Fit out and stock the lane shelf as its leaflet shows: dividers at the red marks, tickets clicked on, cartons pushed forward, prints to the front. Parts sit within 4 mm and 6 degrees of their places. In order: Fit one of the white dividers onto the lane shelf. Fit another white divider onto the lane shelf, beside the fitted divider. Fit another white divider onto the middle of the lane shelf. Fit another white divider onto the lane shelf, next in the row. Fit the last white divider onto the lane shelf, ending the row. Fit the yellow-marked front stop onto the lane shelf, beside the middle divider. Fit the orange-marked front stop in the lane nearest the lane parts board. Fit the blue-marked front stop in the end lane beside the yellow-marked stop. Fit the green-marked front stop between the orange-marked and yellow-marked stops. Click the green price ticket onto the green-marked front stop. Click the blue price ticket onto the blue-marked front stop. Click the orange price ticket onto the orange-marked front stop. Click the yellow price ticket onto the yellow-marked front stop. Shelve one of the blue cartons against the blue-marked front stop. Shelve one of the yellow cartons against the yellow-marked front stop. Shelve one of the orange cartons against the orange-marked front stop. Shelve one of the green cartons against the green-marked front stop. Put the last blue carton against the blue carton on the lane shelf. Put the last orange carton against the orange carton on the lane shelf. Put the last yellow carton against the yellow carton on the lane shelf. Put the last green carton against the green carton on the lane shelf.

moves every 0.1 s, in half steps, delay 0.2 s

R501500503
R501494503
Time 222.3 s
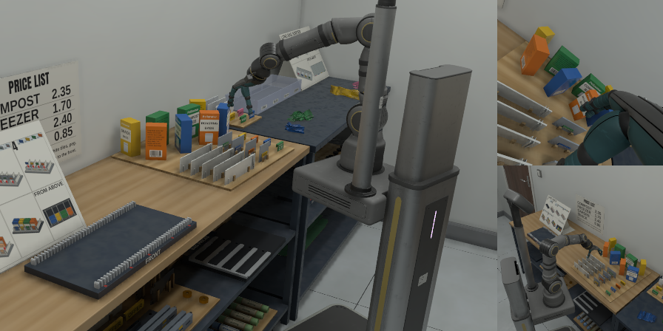C522 R503640728500600500431500573081t513490603i518589604m503590605e595566693

R501480503e500482500
R499460502e500464500
R499444502e501448498
R501434503e503442499
R501434503e503442499
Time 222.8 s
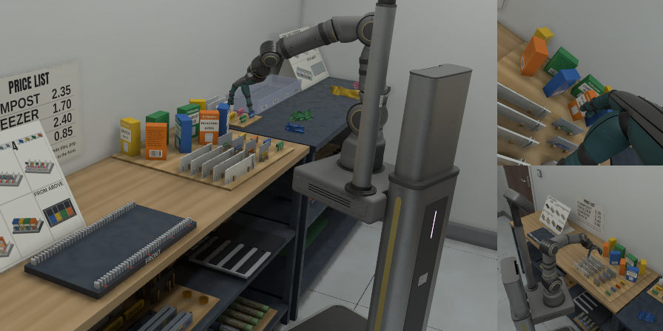C522 R503636728500600500431500573081t513490603i518589604m503590605e595562693

R500442500e500442500
R500460500e497450503
hold
R501492503
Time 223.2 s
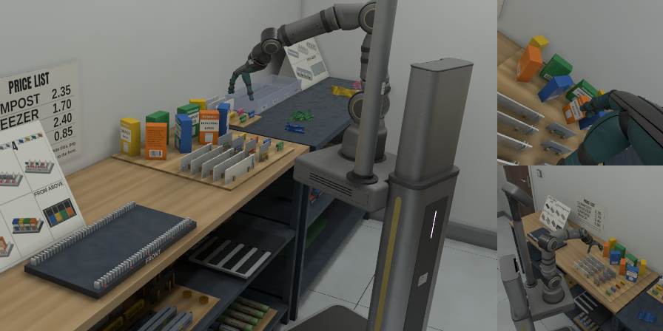C522 R503626728500600500431500573081t513490603i518589604m503590605e595553693

hold
hold
hold
B499503502
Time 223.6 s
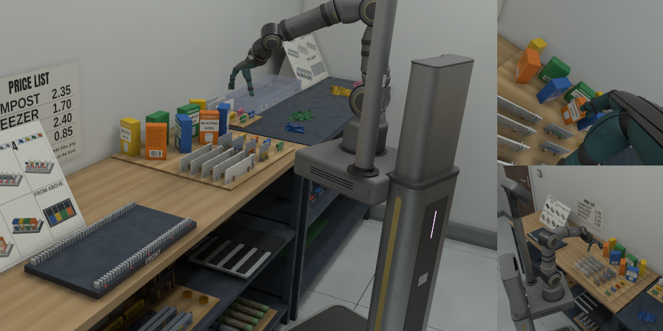C522 R503625728500600500431500573081t513490603i518589604m503590605e595551693

B496510506
B492519511
B488529517
B485538522
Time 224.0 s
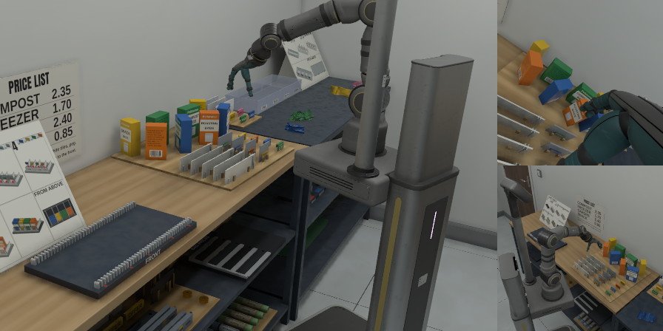C522 R501625723500600500430500572081t513490603i518589604m503590605e593551689

B481546527
B478552531
B476558534
B474562536
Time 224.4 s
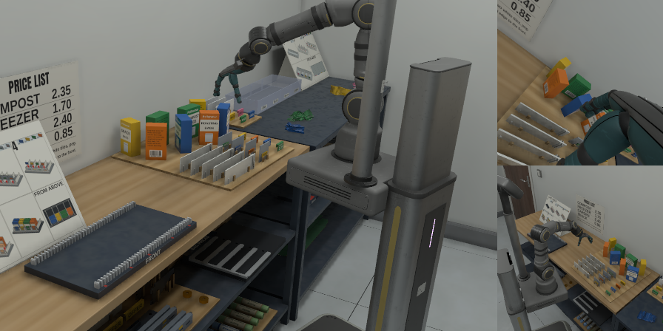C522 R490625696500600500425500566081t513490603i518589604m503590605e585551669

B473564538
B473564538
B474563537
B474561536
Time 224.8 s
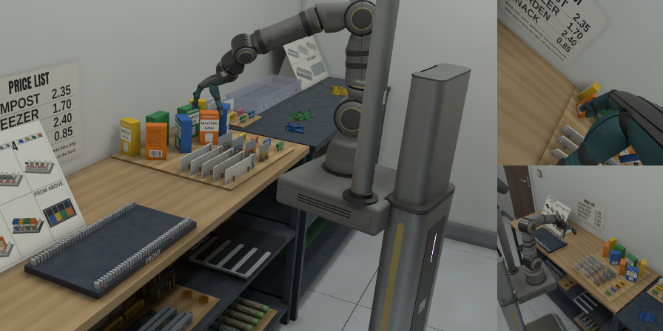C522 R478625655500600500418500557081t513490603i518589604m503590605e575551640

B476557534
B479551530
B482544526
B485536521
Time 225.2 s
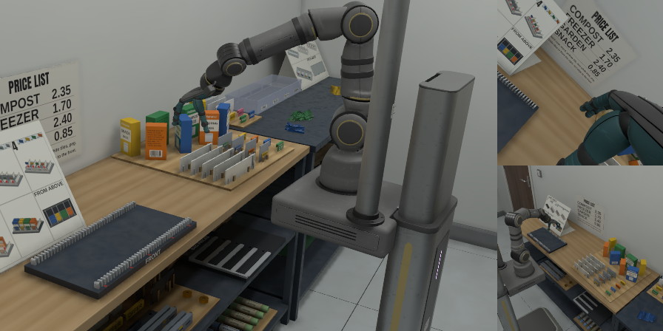C522 R471625618500600500413500549081t513490603i518589604m503590605e569551613

B489528516
B493518511
B497508505
hold
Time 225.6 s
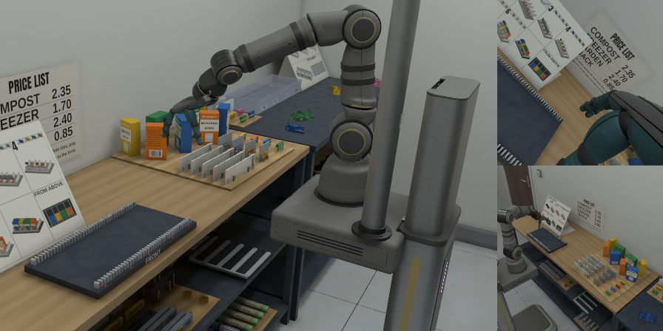C522 R469625599500600500411500545081t513490603i518589604m503590605e567551598

hold
hold
hold
R506496518t500505501i500495501m500495500
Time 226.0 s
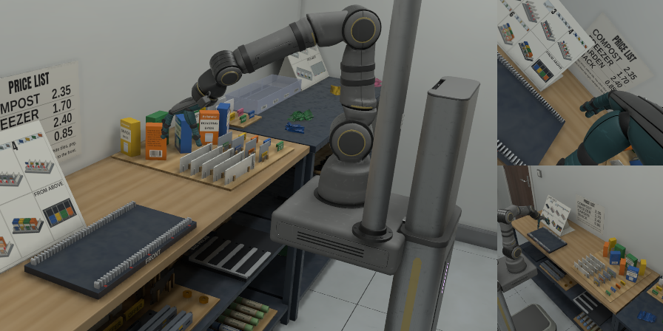C522 R469625599500600500410500544081t513490603i518589604m503590605e567551598

R514492539t500510501i500490501m500489500
R524484571t500511501i500488501m500488500
R534478597503500499500t500512500i500488500m500488500
R543472623503502499500t500511500i500489500m500488500
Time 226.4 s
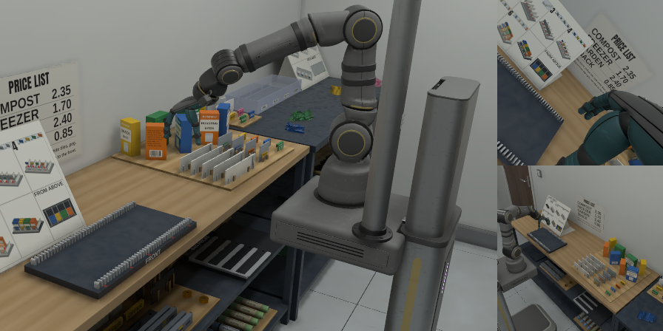C522 R471624603500600500410500545069t513498605i518579606m503580605e569551598

R550468641t500511500i500489500m500488500
R555470650503502499500t500512500i500489500m500488500
R557474657t500511500i500488500m500488500
R557488657503500497500t500510500i500488500m500488500
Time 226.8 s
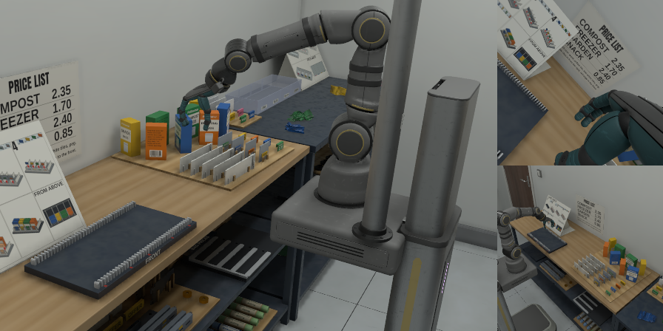C522 R478619623500600501411500545041t513512605i518565606m503566605e576551598

R556504659503502497500t500510500i500494500m500495500
R555524656t500503500i500496500m500495500
R552544653503502497500t500504500m500498500
R551566646t500505498i500494498m500497499
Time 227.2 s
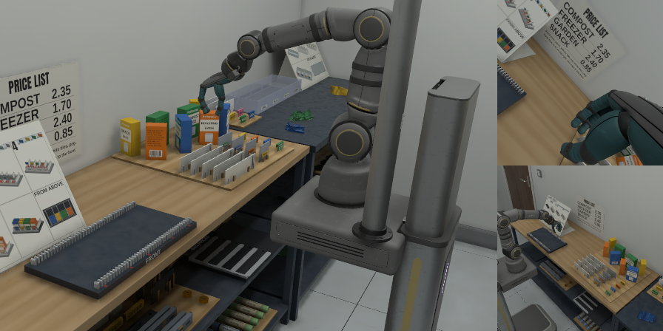C522 R487619647501600502411500546020t513522605i518555606m503556605e577551601

R547582638t500502500i500499500m500499500
R544598630504502500500t500501500
R542608625507502499500
R541614622i500501500
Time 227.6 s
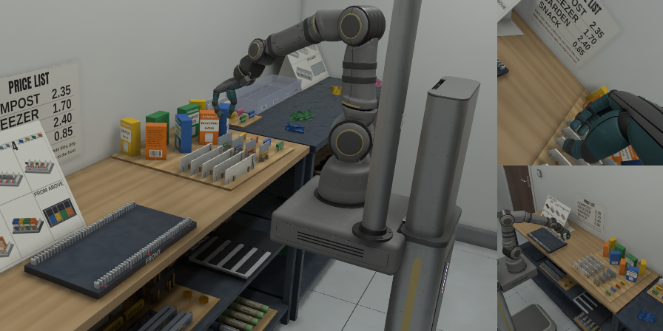C522 R494630668502600502411501546016t513525604i518553605m504553605e566551606

R540616620
R539618617504502500500
R538618614
R535612606
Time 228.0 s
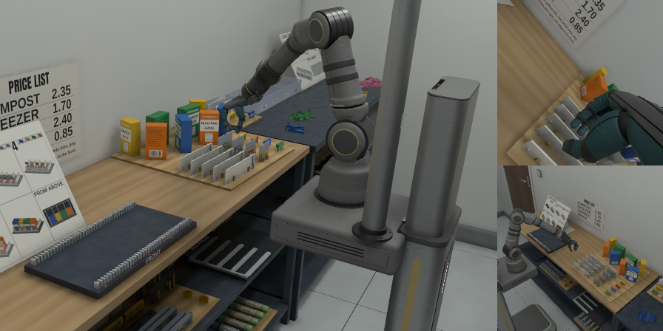C522 R501648687503600505412501547016t513525604i518554605m504553605e550557616

R531602596
R522580575502500501500
R516558555
R509534530
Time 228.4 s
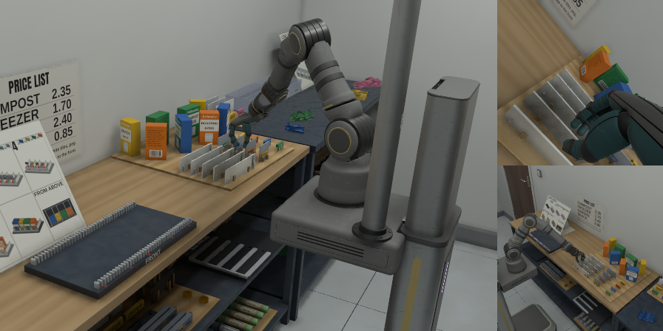C522 R506664703504600505412501548016t513525604i518554605m504553605e543567632

hold
R500506504
R499502502
hold
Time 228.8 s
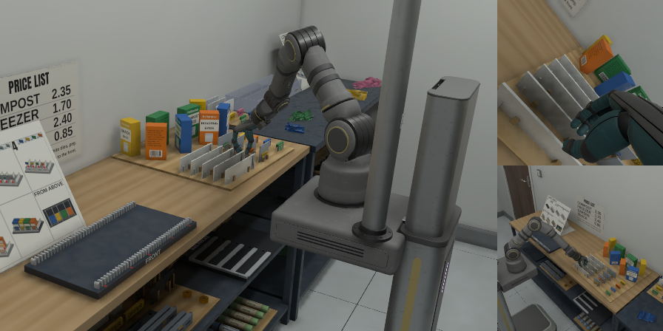C522 R507668706503600506412500548016t513525604i518554605m504553605e542570636

hold
R499514497
R499528497502500501500
R500542496
R499548497
